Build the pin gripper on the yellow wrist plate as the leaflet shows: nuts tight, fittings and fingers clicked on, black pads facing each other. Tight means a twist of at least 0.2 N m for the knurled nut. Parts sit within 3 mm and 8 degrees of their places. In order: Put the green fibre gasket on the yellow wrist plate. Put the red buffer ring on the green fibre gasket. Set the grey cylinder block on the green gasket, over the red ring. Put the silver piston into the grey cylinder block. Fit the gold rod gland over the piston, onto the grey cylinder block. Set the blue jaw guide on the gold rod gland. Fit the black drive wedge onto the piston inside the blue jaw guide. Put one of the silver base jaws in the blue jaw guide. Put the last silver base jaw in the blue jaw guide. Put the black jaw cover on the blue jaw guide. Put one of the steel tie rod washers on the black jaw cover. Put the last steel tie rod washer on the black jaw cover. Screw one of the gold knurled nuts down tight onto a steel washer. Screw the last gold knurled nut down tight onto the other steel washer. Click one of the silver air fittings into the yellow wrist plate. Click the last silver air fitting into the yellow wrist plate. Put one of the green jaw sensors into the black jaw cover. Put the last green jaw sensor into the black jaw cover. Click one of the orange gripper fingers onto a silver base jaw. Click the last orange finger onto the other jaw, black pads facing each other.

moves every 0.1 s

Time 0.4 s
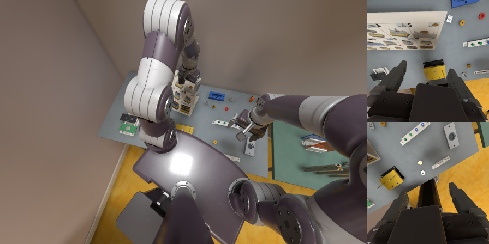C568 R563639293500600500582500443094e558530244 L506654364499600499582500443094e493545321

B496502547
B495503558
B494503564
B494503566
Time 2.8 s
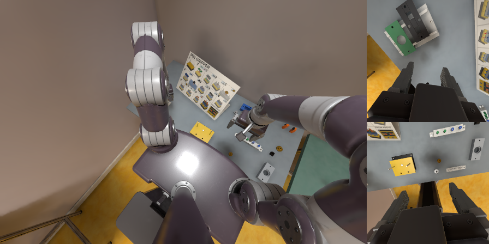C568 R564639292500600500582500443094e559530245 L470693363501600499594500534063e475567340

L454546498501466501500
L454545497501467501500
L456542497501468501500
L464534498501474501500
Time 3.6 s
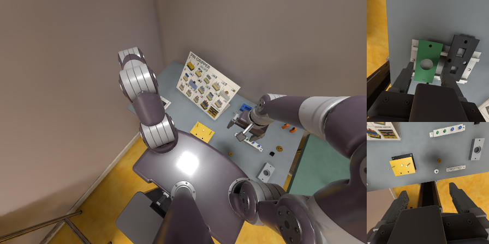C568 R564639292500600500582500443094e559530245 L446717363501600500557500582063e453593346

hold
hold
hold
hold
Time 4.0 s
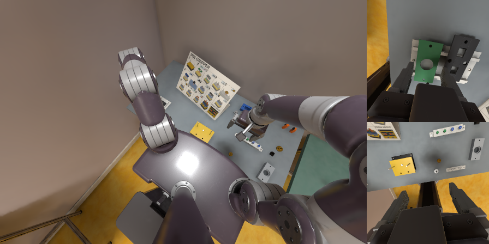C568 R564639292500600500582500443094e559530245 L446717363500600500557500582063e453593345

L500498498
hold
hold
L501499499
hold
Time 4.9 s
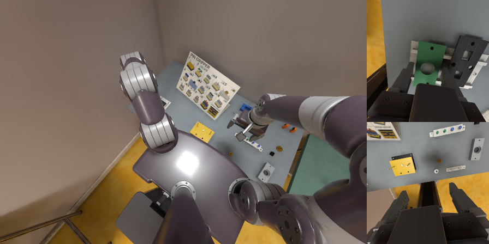C568 R564639292500600500582500443094e559530245 L446724362500600499557500582063e453598346

L500506499
hold
hold
L500498499501501500460
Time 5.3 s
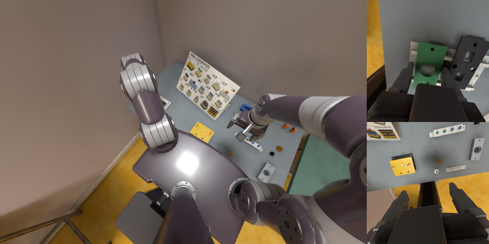C568 R564639292500600500582500443094e559530245 L446725362500600500557500582060e453599346

L500499499500501500460
L500499499500500500490
L501499499500500500490
L501499499500500500490
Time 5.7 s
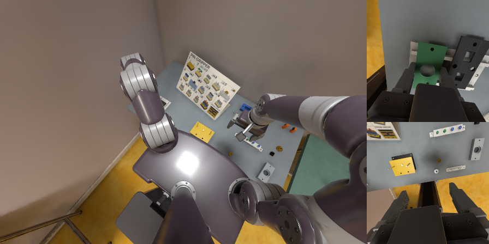C568 R564639292500600500582500443094e559530245 L446724362500600500558500582055e453599346

hold
hold
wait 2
R508511502 L503484498
R516525506 L509471495
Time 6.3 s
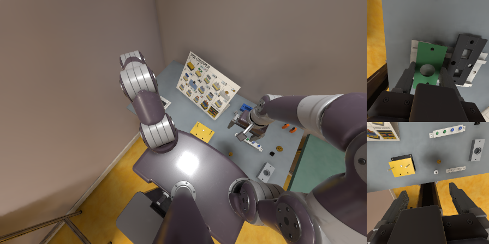C568 R566642293500600499582500443094e560531247 L447720362500600500558500582055e453597346

R523537510 L524471488
R528545513 L539475482
R531549515 L551476476
R532550514 L558477472
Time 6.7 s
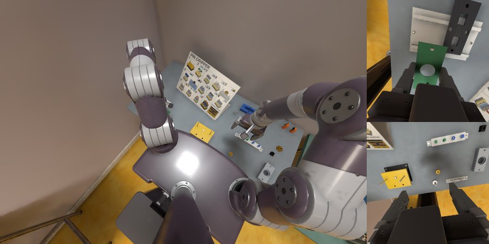C568 R578663299499600499582500443094e567541267 L465709353500600501558500582055e464584345

R531549514 L560477471
R531549514 L561476472
R530548512 L560476471499499499500
R528545511 L561477471
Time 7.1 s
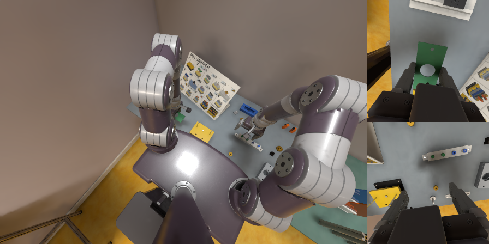C568 R591685305499600499582500443094e579559283 L491699341498600501557500582055e488573336

R522537510 L562478472
R516526508 L562480472
R509513504 L562486471
L560492471
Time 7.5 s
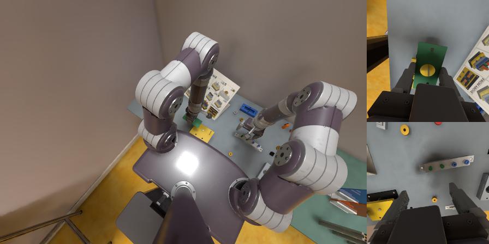C568 R596695308499600499582500443094e585570288 L517693328498600501557501582055e511566324

L550497475499500498500
L537500482
L521500491
L507499497
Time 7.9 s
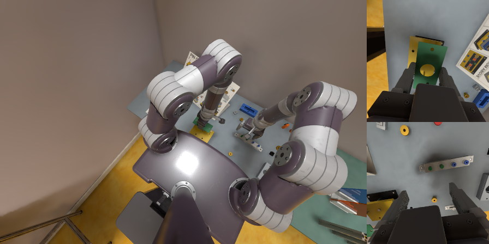C568 R596695308500600500582500443094e585570289 L530693323499600500557500582055e524566317

hold
L499499500500500499500
hold
hold
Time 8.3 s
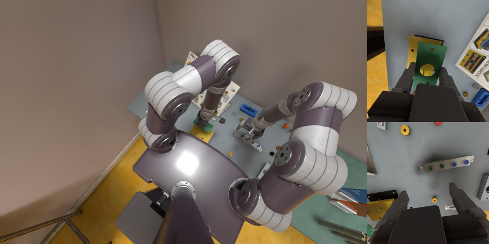C568 R597695308500600500582500443094e586570289 L531693323500600500557500582055e524566317

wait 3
R499499499
hold
R499499499
hold
hold
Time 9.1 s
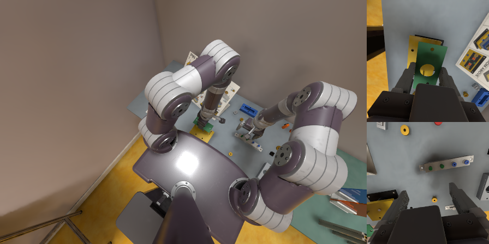C568 R596695308500600500582500443094e585570289 L531693323500600500557500582055e524566317

L505502493
L509505488
L507503491500501500500
L503501497
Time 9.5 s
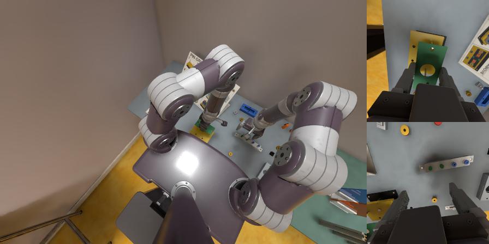C568 R596695308500600500582500443094e585570289 L534694320500600500557500582055e526568314

L500503500
L498505500
L498506499
L499506499
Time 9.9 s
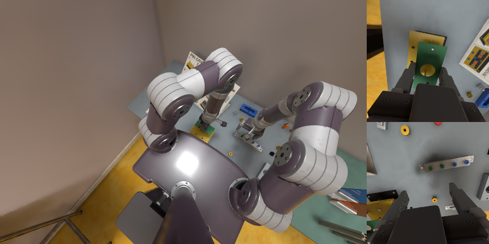C568 R596695308500600500582500443094e585570288 L534697320500600500557500582055e527570314

L500504499
hold
hold
L499509499
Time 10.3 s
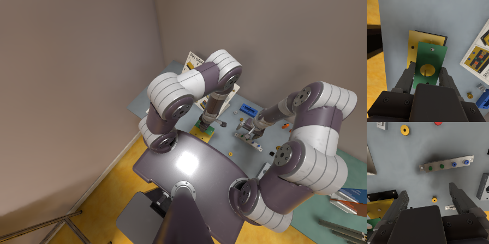C568 R596695308500600500582500443094e585570289 L534698320500600500557500582055e526571314

L499519499
L499523499
L499523499
L499522499
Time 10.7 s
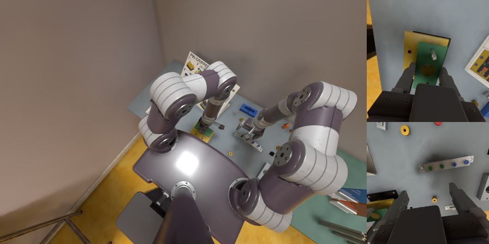C568 R596695308500600500582500443094e585570289 L533709320499600500557501582055e527581315

L499520499
L500514499
L500507499
L499503499
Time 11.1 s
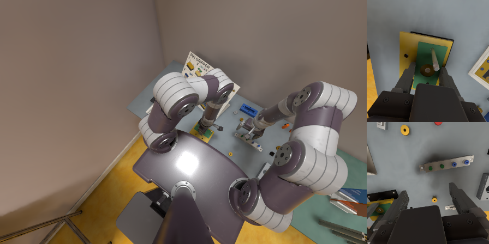C568 R596695308500600500582500443094e585570288 L534715320500600500557500582055e527588314

hold
hold
R513509508500500500460 L499500499501500500510
R527520518500500500460 L499497499
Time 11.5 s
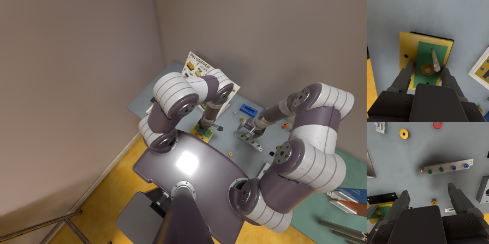C568 R601698311500600499583500444073e587572290 L534714320500600500557500582065e527588315

R539529527500501500460 L498484501500500500500
R547535532501501499484 L496468504
R550537533 L488457508
R549536533501500499500 L480454514
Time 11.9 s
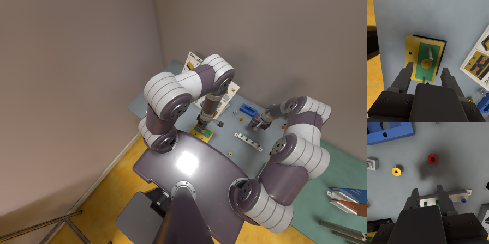C568 R621714325499600499582500443042e597594293 L530699323501600500557499582065e523576315

R540529527 L470466521
R529521519 L461483528
R516511511 L452494535
L445500540
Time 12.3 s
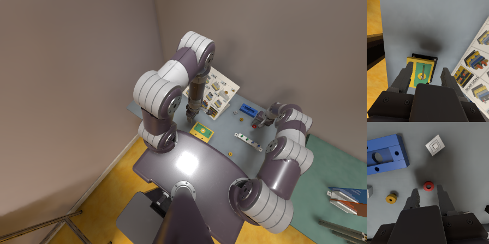C568 R631722332499600499582500443042e602614293 L512692336501600500557500582065e508566325

L443502542
L444503541
L448503538
L452503534501500502500
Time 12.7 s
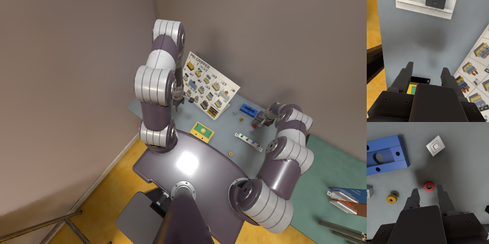C568 R632722332500600500582500443042e602613293 L490693355501600499557500582065e489567341

L458503529
L466503523
L477503513
hold
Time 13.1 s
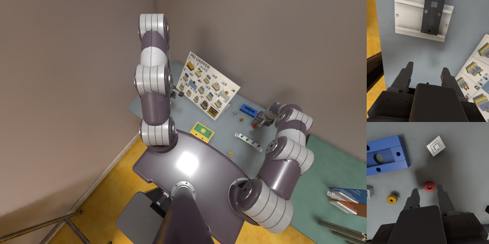C568 R632721332500600500582500443042e602613293 L477694364501600500557500582065e478568350

hold
R501500498 L500499498
Le500500508
Le500500508
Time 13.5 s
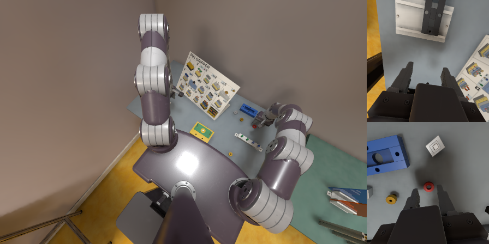C568 R632722332500600500582500443042e602614293 L477694364500600500557500582065e477568351

hold
hold
R500500499
R500509497
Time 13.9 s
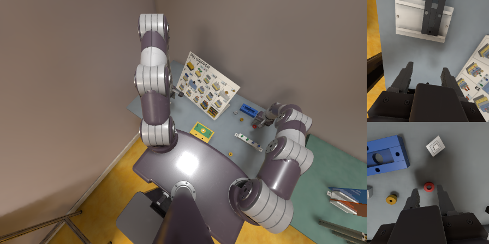C568 R632722332500600500582500443042e602614293 L477694364500600500557500582065e478568351

R501517496
R501515497500501500500
R500509498
R500504498
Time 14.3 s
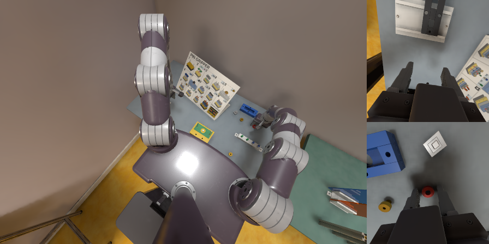C568 R632728331500600499582500442042e602621292 L477694364500600500557500582065e477568351

hold
hold
R499499499501500500460
R500499499500500500460
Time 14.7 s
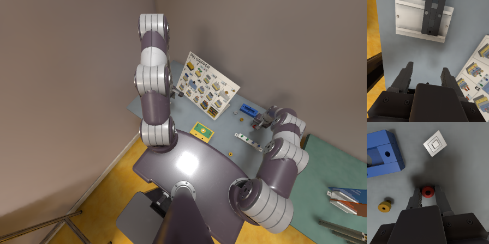C568 R632729331500600500582500442026e602621292 L477694364500600500557500582065e477568351

R500499499500500500467
hold
hold
hold
R492488498
